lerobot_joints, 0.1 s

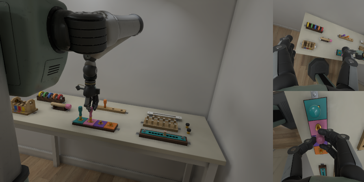R joints 104 20 -129 115 -53 -2 -172, 430 -107 110, 1 0 -100, 99 -14 1, 17, tips 0 -13 143, 23 8 143, 0 22 147, -23 8 143. L joints 45 122 -27 140 -46 15 -127, 432 384 439, 61 -18 -77, 2 -97 25, 126, tips 0 76 145, 23 -74 147, 0 -74 147, -23 -74 147. Torso joints 813. Base. Camera -411 -427 520, 95 6 -30, 9 -99 9
{"right_j1.pos": 104.0, "right_j2.pos": 20.2, "right_j3.pos": -129.4, "right_j4.pos": 115.1, "right_j5.pos": -53.4, "right_j6.pos": -2.2, "right_j7.pos": -172.2, "right_grip.pos": 14, "right_thumb_x.pos": 0.0, "right_thumb_y.pos": -12.9, "right_thumb_z.pos": 142.8, "right_index_x.pos": 23.0, "right_index_y.pos": 8.0, "right_index_z.pos": 143.3, "right_middle_x.pos": 0.0, "right_middle_y.pos": 21.9, "right_middle_z.pos": 147.4, "right_ring_x.pos": -23.0, "right_ring_y.pos": 8.4, "right_ring_z.pos": 143.2, "left_j1.pos": 45.0, "left_j2.pos": 122.1, "left_j3.pos": -27.2, "left_j4.pos": 139.5, "left_j5.pos": -46.3, "left_j6.pos": 14.7, "left_j7.pos": -126.5, "left_grip.pos": 100, "left_thumb_x.pos": 0.0, "left_thumb_y.pos": 75.8, "left_thumb_z.pos": 144.9, "left_index_x.pos": 23.0, "left_index_y.pos": -74.1, "left_index_z.pos": 146.5, "left_middle_x.pos": 0.0, "left_middle_y.pos": -74.1, "left_middle_z.pos": 146.5, "left_ring_x.pos": -23.0, "left_ring_y.pos": -74.1, "left_ring_z.pos": 146.5, "t1.pos": 812.8, "forward.pos": 0.0, "left.pos": 0.0, "turn_left.pos": 0.0}

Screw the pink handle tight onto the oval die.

{"right_j1.pos": 103.3, "right_j2.pos": 20.6, "right_j3.pos": -128.3, "right_j4.pos": 115.0, "right_j5.pos": -54.6, "right_j6.pos": -2.4, "right_j7.pos": -164.3, "right_grip.pos": 2, "right_thumb_x.pos": 0.0, "right_thumb_y.pos": -0.9, "right_thumb_z.pos": 137.8, "right_index_x.pos": 23.0, "right_index_y.pos": 6.0, "right_index_z.pos": 143.3, "right_middle_x.pos": 0.0, "right_middle_y.pos": 1.9, "right_middle_z.pos": 140.5, "right_ring_x.pos": -23.0, "right_ring_y.pos": 5.8, "right_ring_z.pos": 142.5, "left_j1.pos": 45.1, "left_j2.pos": 122.1, "left_j3.pos": -27.2, "left_j4.pos": 139.6, "left_j5.pos": -46.3, "left_j6.pos": 14.7, "left_j7.pos": -126.5, "left_grip.pos": 100, "left_thumb_x.pos": 0.0, "left_thumb_y.pos": 75.8, "left_thumb_z.pos": 144.9, "left_index_x.pos": 23.0, "left_index_y.pos": -74.1, "left_index_z.pos": 146.5, "left_middle_x.pos": 0.0, "left_middle_y.pos": -74.1, "left_middle_z.pos": 146.5, "left_ring_x.pos": -23.0, "left_ring_y.pos": -74.1, "left_ring_z.pos": 146.5, "t1.pos": 812.9, "forward.pos": 0.0, "left.pos": 0.0, "turn_left.pos": 0.0}
